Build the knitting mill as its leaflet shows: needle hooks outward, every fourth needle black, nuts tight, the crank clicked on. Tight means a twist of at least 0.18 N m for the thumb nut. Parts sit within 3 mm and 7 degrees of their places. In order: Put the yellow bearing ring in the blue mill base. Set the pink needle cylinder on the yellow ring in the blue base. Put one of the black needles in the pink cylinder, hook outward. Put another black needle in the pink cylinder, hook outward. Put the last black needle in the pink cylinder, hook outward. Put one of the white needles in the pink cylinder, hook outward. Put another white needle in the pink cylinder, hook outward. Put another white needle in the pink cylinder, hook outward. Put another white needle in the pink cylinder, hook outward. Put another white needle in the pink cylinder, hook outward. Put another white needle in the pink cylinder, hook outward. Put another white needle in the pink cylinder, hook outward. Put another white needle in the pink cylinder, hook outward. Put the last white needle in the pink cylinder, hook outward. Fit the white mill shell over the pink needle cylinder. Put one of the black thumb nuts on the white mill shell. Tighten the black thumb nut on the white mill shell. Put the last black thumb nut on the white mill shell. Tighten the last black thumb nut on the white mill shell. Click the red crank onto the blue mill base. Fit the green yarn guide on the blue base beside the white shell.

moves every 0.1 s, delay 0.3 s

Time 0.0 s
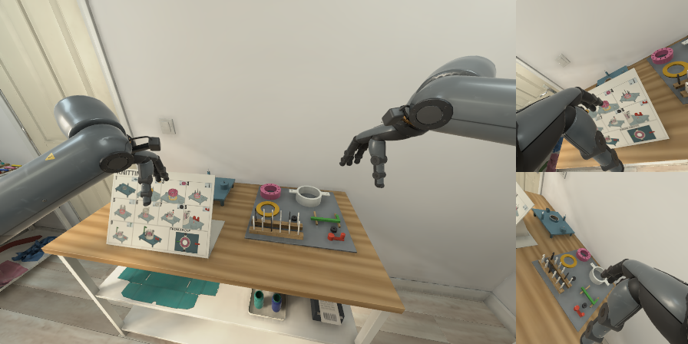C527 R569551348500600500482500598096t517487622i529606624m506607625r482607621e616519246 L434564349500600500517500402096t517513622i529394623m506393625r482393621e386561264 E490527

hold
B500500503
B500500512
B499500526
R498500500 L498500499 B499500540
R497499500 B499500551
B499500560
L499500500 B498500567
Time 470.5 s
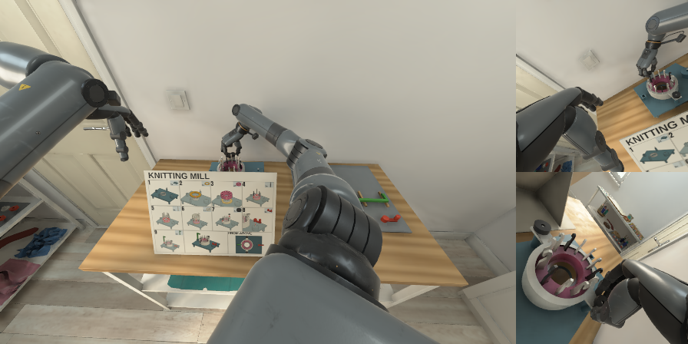C542 R470628422497599514403500477021t517523624i525559625m506562625r487540567e537576348 L418565351500600500514500401096t517513622i529394623m506393625r482393621e417546241 E442542

Rt503528491i499487494m500488495r500500497
Rt504534487i498481492m500485493
Rr500500497
R500500500500501500500i498480491m500485493r500500497
R500500500500505500500t503532488r500500497
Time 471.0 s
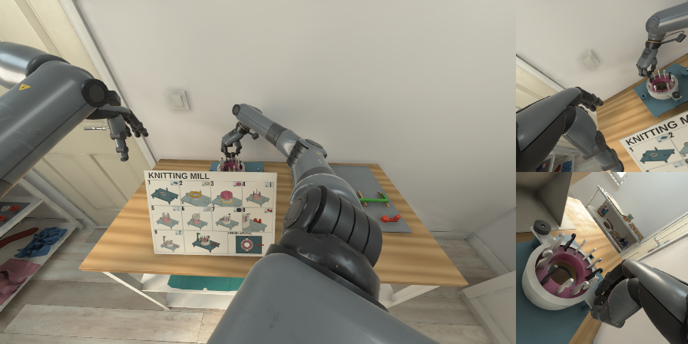C542 R470628423496599513403500477016t517527623i525559625m506561624r487540564e537576348 L418565351500600500514500401096t517513622i529394623m506393625r482393621e417546241 E442542

R500500500500509500500r500500497
R500500500501511500500
R500500501501512499500r500501497
R501500501500513499500
R501500502500513500500e512495499
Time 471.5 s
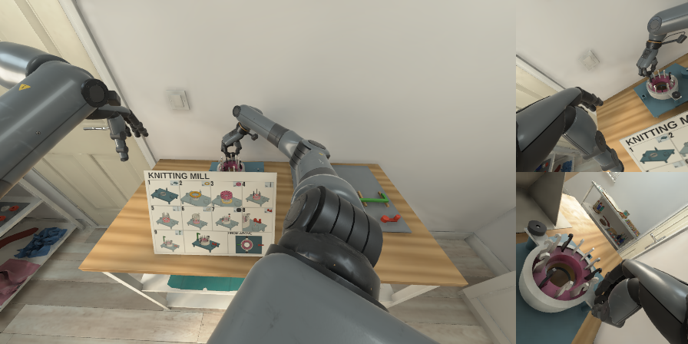C542 R470628422497599513401499486016t516527623i524558625m506561624r487540560e542576347 L418565351500600500514500401096t517513622i529394623m506393625r482393621e417546241 E442542

R501500502500512500500t507532488i499483493m500483492r500501498
R501500502500513500500
R501500502500513500500
R502500502500513500500
R502500502500513500500
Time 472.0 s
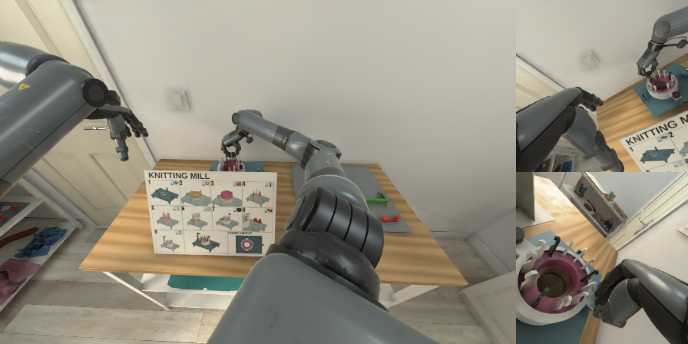C542 R470628422501599514400500509015t514527623i524556624m506562624r487542557e548575346 L418565351500600500514500401096t517513622i529394623m506393625r482393621e417546241 E442542

R502500502500513499500
R502500502500513499500
R503500502501512500500t509532488r500501500
R503500502501508500500
hold
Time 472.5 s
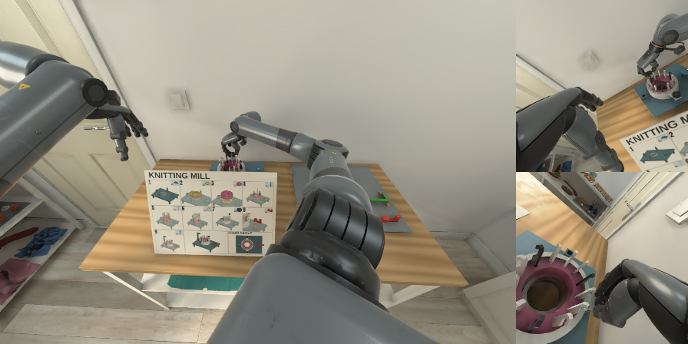C542 R470628423504599513406500534015t514527623i524556624m506562624r486542556e552574345 L418565351500600500514500401096t517513622i529394623m506393625r482393621e417546241 E442542

hold
R501500500500500500500
hold
hold
hold
R504500501500497499500t508528490i499487494m500485493
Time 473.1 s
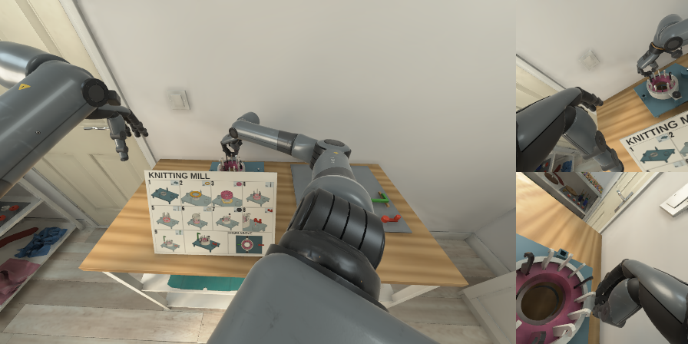C542 R470628422504599513408499539015t515528623i524556624m506562624r486543556e553574345 L418565351500600500514500401096t517513622i529394623m506393625r482393621e417546241 E442542

R504500502500494499500t503512497i500494498m500493497 L500499499
R504500501500490499500t499500500i500499500m500500501
R504500501500487500500t499499500i500501500m500501500
R504500501500479499500t499498500m500501500
R503501500500472499500t499498499i500501499m500502499
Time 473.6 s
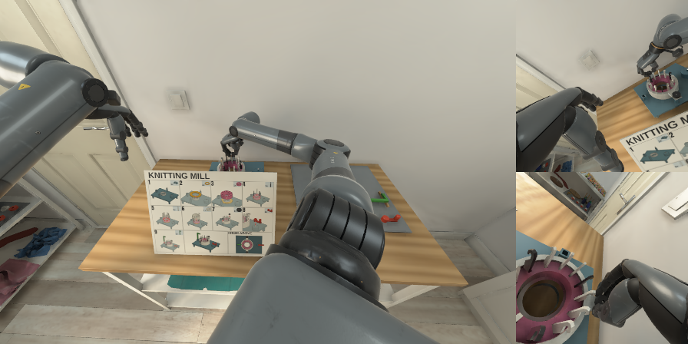C542 R470628423504599514406499533016t516527623i524558625m506562624r486543556e552574345 L418565351500600500514500401096t517513622i529394623m506393625r482393621e417546241 E442542

R502501500499468500500t500495500i500502499m500503499
R501501499499469500500t501493500i501510499m500508500r500499504
R499500498500481500500t501496501i501511499m500509500r500499505
R499499498500493500500t501500500m500504500r500499505
Ri500502500r500499505
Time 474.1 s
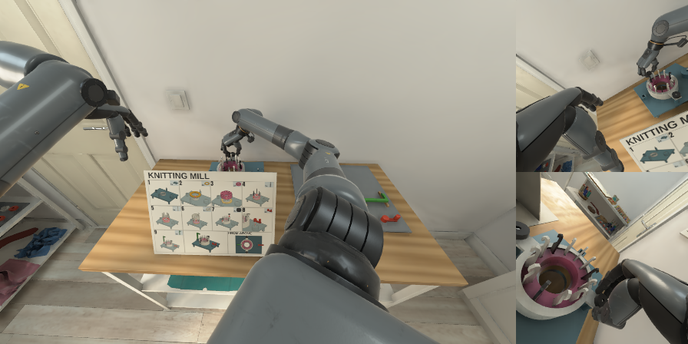C542 R471628423498599514401500488026t515523623i525564625m506567624r486543556e540575348 L418565351500600500514500401096t517513622i529394623m506393625r482393621e417546241 E442542

R500499499t501502500m500498500r500499505 L500499499
Ri500498500r500499504
R499500500
Rt500502500i500498500m500498500r500499501
Rt500505500i500496500m500495500
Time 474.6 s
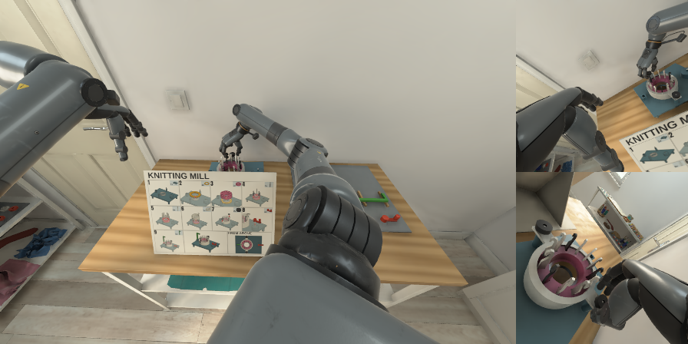C542 R470628422496599514403500476034t516522623i526572624m506572624r487541565e538575348 L417565351500600500514500401096t517513622i529394623m506393625r482393621e417546241 E442542

hold
R501500500t500499500i500496500m500495500
Rt500499500i500496500m500495500 L500500500
Ri500496500m500495500
Ri500496500m500495500
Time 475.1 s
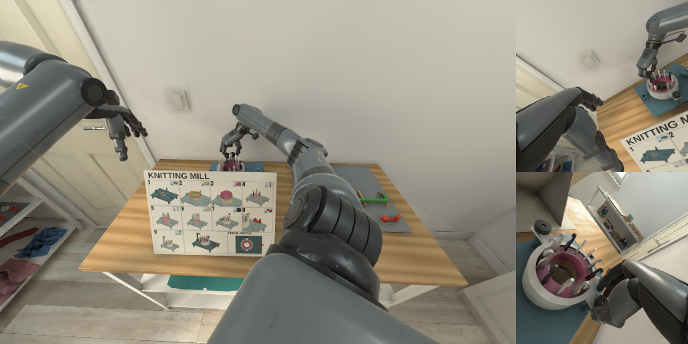C542 R470628422496599514403500476026t517524624i525568624m506566624r487540566e538575348 L417565351500600500514500401096t517513622i529394623m506393625r482393621e417546241 E442542

R501499500i500496500m500501500 L501500500
Ri500496500
R501500500i500496500
Ri500496500
Rt501507499i500498499m500497499
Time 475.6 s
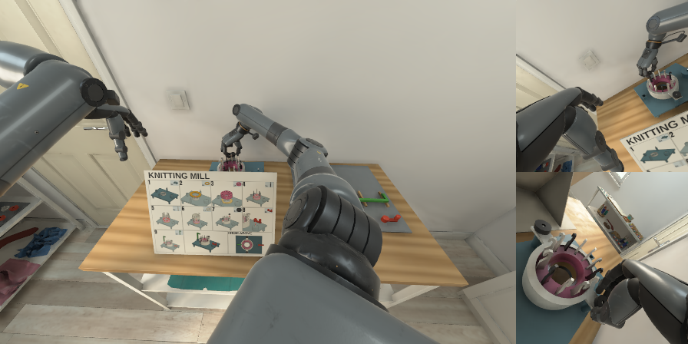C542 R470628422496599514403500476023t516523624i525562624m506564625r487540566e538575348 L418565351500600500514500401096t517513622i529394623m506393625r482393621e417546241 E442542

Rt502520495i499492497m500491496r500500498
Rt503530490i499487495m500486494r500500497
Rt503529490i499486494
Rt503530489i499483494m500486494r500500497
R500500499500501500500t504532488i499482493m500484493r500500497
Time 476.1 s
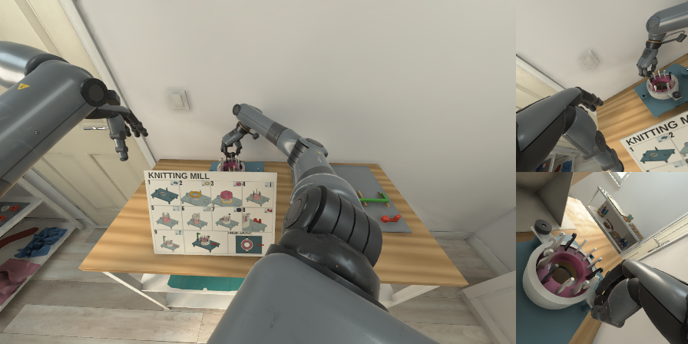C542 R470628422496599514403499476018t516527623i525561625m506563624r487540564e538575348 L418565351500600500514500401096t517513622i529394623m506393625r482393621e417546241 E442542

R500500500500505500500
R500500500500510499500r500500497
R499500500501512499500
R499500500501512500500
R500500500500512500500t506532487r500501498
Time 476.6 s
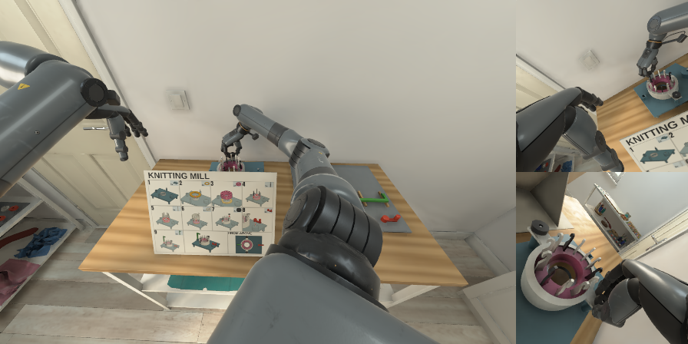C542 R470628422498599513401500486017t515527623i525559625m506563624r487540560e540575348 L418565351500600500514500401096t517513622i529394623m506393625r482393621e417546241 E442542

R500500501500513500500
R500499502500513500500t506529489i499487494m500485493r500501498
R500499502500512500500t505523492i499491496m500487495r500501498
R502499503501512500500t504525491i499490496m500485494r500501499
R502499503501513500500t504529489i499489496m500484493r500502499e510493499
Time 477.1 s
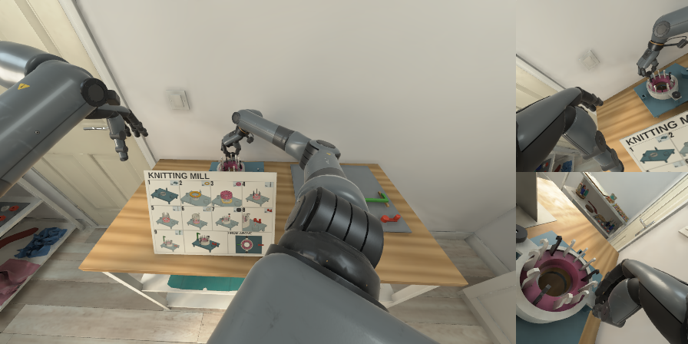C542 R470628422500599514400499507014t517529623i524557624m506563624r487541558e547575346 L418565351500600500514500401096t517513622i529394623m506393625r482393621e417546241 E442542

R502499503500513500500t505530488i499489495m500483492r500501500
R502499504500513500500t506532488i499487495m500480491
R502499504501513499500 L501500501
R503499504501513499500i499489496
R503499504500509500500
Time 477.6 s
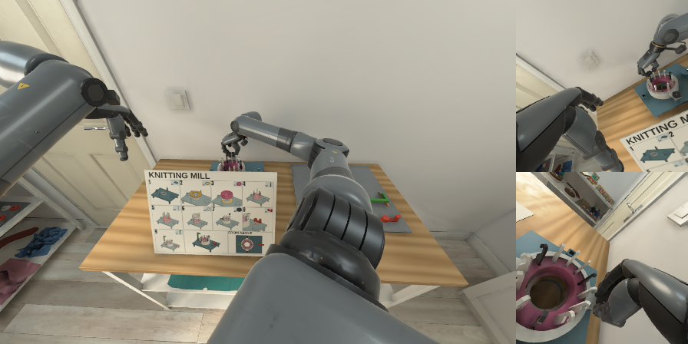C542 R470628422503599513404499529013t515529623i524554623m506563625r486543556e552573345 L418565351500600500514500401096t517513622i529394623m506393625r482393621e417546241 E442542

hold
R502499503
hold
Rt508532487m500479490
hold
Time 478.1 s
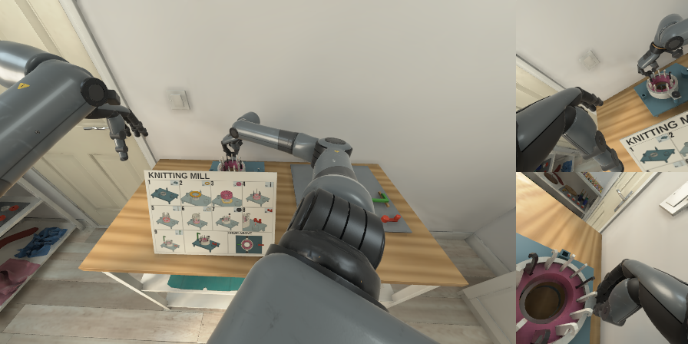C542 R470628422505599513408499540012t515530623i524553623m506564625r486543556e553572345 L418565351500600500514500401096t517513622i529394623m506393625r482393621e417546241 E442542

L500500500
R500499501500500500500t506525491i499493497m500484493
R500500501500496500500t502509498i500498499m500494498 L499500499
R501500500500493500500t500499500i500501500m500501500
R501500500500490500500t500499500i500501500
R501500500500486499500t500499500i500501500m500502500
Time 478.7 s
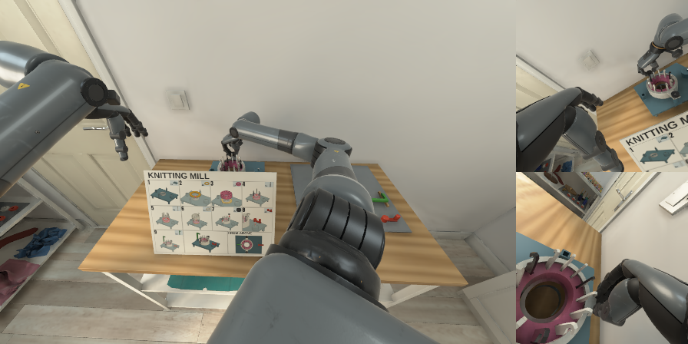C542 R470628423505599513407499538013t515529623i524553623m506564625r486543556e552573345 L418565351500600500514500401096t517513622i529394623m506393625r482393621e417546241 E442542

R501500501500479499500t500498500i500502500m500502500
R502500503500472499500t500496499i501508500m500505499r500499502
R501500505500469500500t500492499i501516500m500507499r500499505
R500500504500471500500t501493500i502518501m500504500r500498506
R500500501500481500500t501497500i501512500r500498506
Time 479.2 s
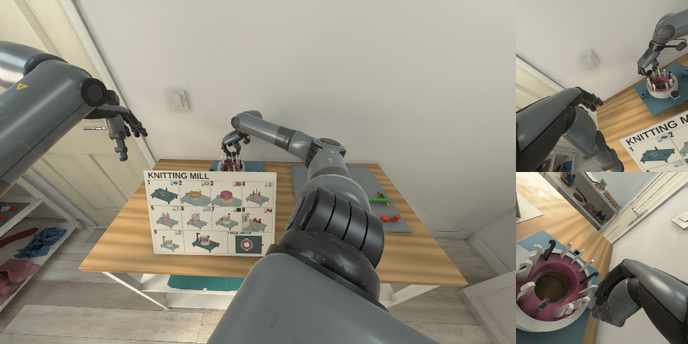C542 R471628424500599514400501500024t516524623i525560623m506569625r487542558e546574347 L417565351500600500514500401096t517513622i529394623m506393625r482393621e417546241 E442542

Rt501501501i500502501r500499505
Rt501503501m500499500r500500504 L501499499
Ri500497501
R501500500 L502499500
Ri500499500 L501500501
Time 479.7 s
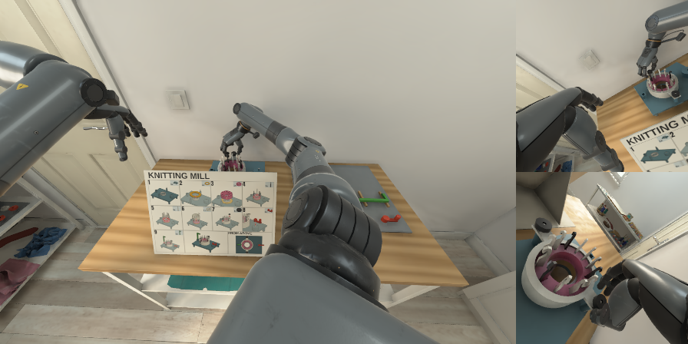C542 R471628424497599514403500477035t517521624i526573625m506572625r487540565e536574349 L417565351500600500514500401096t517513622i529394623m506393625r482393621e417546241 E442542

hold
R500499500
Rt500506500i499494500m500494500 L500500499
hold
Rt500506500i499494500m500494500
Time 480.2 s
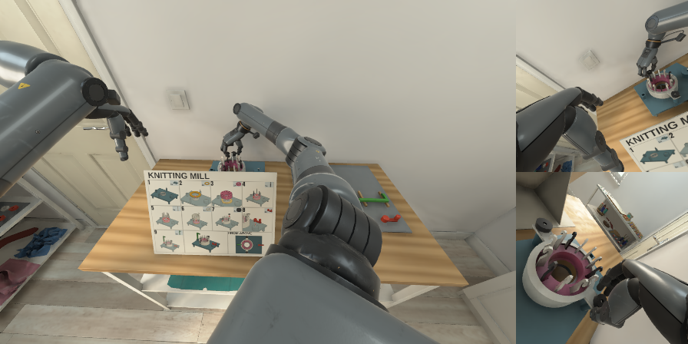C542 R471628424497599514403500477032t517522624i526571625m506571625r487541567e536574349 L418565351500600500514500401096t517513622i529394623m506393625r482393621e417546241 E442542

Rt500500499i499494500m500494500
Ri499494500m500494500
R498500499i499494499m500494499 L499500499
Rt500503499i500498499m500499499
R500500500t501517496i500494498m500495497r500500499
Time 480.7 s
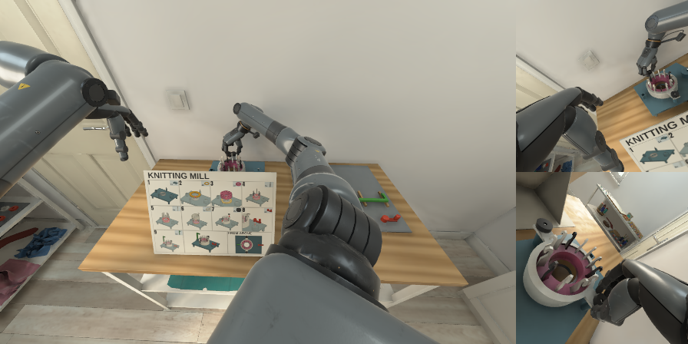C542 R471628424497599514403500477021t517525624i525562625m506563625r487541567e536574349 L418565351500600500514500401096t517513622i529394623m506393625r482393621e417546241 E442542

Rt503529491i499490496m500490495r500500497
R501499500t504536487i499485494m500485493 L501499500
Rt504534487i499484494r500500497
R499499499r500500497 L499500499
R499499499500503500500 L499500499
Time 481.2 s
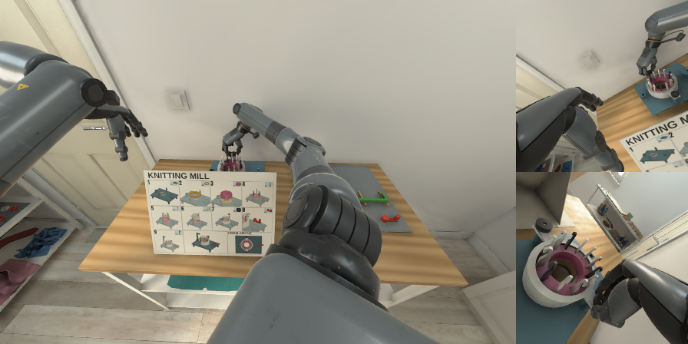C542 R471628424497599514403500477017t517527623i525561625m506561624r487541564e536574349 L418565351500600500514500401096t517513622i529394623m506393625r482393621e417546241 E442542

R499499499500507500500r500500497
R498499500500511500500
R499499500500512500500r500500497
R499499500501513500500
R499499501501513500500
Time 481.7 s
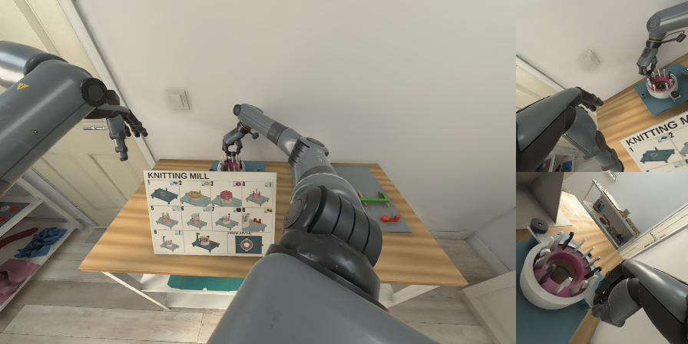C542 R471628424498599514401500487016t515527623i525560624m506561624r487541560e539575348 L418565351500600500514500401096t517513622i529394623m506393625r482393621e417546241 E442542

R499499501501513500500t508533487m500484492r500501499
R499499502500513500500
R499499502500513500500e509494499
R501499503501513500500t512534486r500501499 L500500501
R501499503501512500500
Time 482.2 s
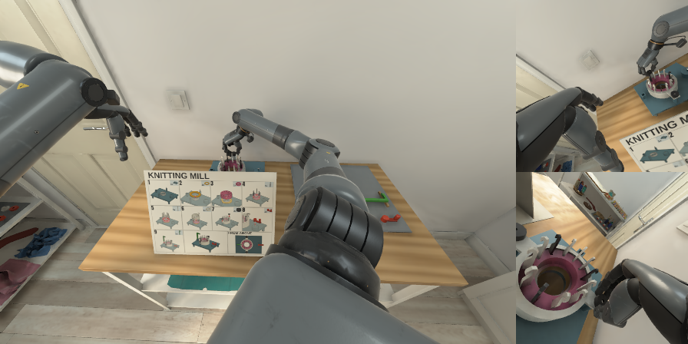C542 R471628424501599514400500510016t511527623i525558624m506561624r487541558e546574347 L418565351500600500514500401096t517513622i529394623m506393625r482393621e417546241 E442542

R501499503500509500500
R501499502500506500500
R501499502501505500500t513534486
R501499502501505499500
R501499502501505499500
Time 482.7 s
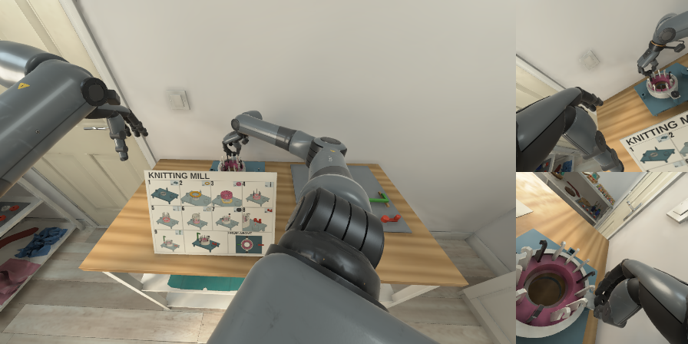C542 R471628424503599513403500526016t512527623i525558624m506561624r486542557e550573346 L418565351500600500514500401096t517513622i529394623m506393625r482393621e417546241 E442542

R501499502500505500500
R501499502500506500500
R501499502500506500500
R501499502501505500500
R502499502501505500500t513534486
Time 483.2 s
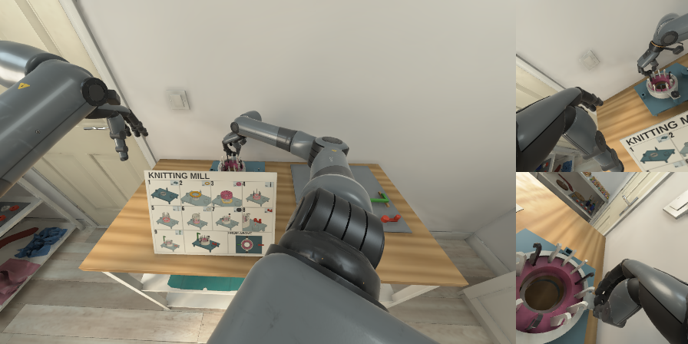C542 R471628424505599513406500534016t513527623i525559624m506561624r486542557e551572346 L418565351500600500514500401096t517513622i529394623m506393625r482393621e417546241 E442542

R502499502501505499500
R502499502500505499500
hold
Rt513535486
hold
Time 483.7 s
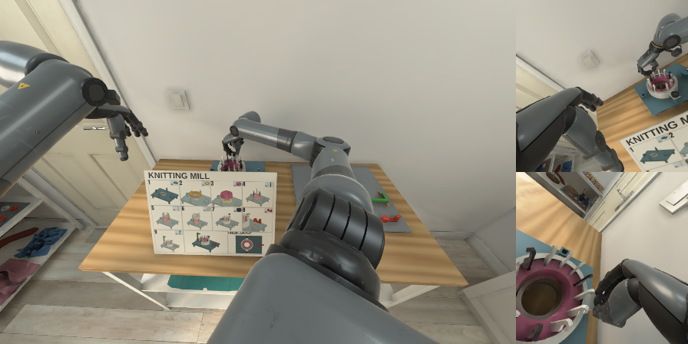C542 R471628424506599513408500540016t514527623i525559624m506561624r486542557e552572345 L418565351500600500514500401096t517513622i529394623m506393625r482393621e417546241 E442542

hold
R502499502500498500500t507518495i499492497m500492497
R502499502500493500500t499500500i500499500m500499500
R502499501501490500500t499499500i500501500m500501500
R502499501501489499500t499499500i500501500m500501500
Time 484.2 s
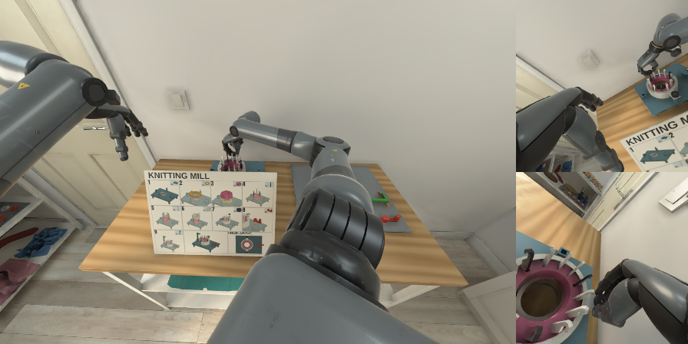C542 R471628425505599513407500537017t515527623i525560624m506561625r486542557e552572346 L418565351500600500514500401096t517513622i529394623m506393625r482393621e417546241 E442542

R502499501500491499500t500499499i500502499m500502499
R502499501500494500500t500498499i500502499m500502499
R501499500500497500500t501494500i501510500m500509500r500499504 L500500499
R500499500t502496500i501512500m500509500r500499505
Rm500506500r500499505
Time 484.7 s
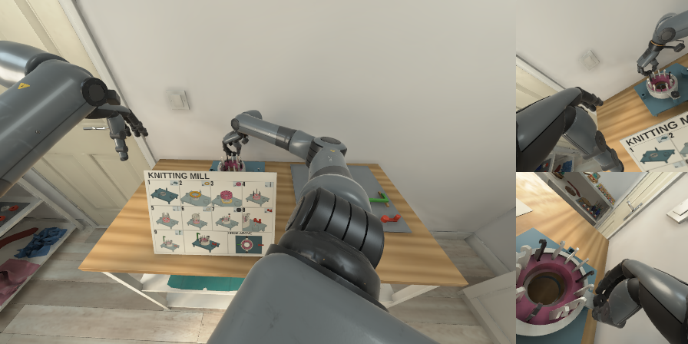C542 R472628425503599514403500522023t514524623i525563624m506565624r486542557e549573346 L418565351500600500514500401096t517513622i529394623m506393625r482393621e417546241 E442542

Rt501500500i500503500r500499505
R499500499t501499500i500501500m500502500r500499505 L499500500
R499498499
R500495500
R500490500r500500501
